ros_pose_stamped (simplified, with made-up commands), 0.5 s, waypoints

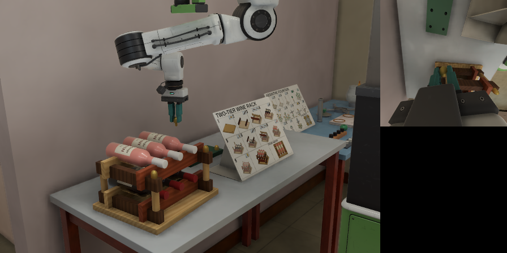R 697 -19 230, 0 -1 -100, -93 -36 1, 19. Base. Camera -347 1034 619, 65 -71 -27, -74 -67 -3
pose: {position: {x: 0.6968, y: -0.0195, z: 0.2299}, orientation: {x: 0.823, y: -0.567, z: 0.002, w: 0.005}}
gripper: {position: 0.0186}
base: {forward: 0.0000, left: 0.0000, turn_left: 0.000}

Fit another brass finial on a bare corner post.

pose: {position: {x: 0.6859, y: 0.1336, z: 0.2938}, orientation: {x: 0.792, y: -0.610, z: 0.000, w: 0.001}}
gripper: {position: 0.0000}
base: {forward: 0.0000, left: 0.0001, turn_left: 0.000}
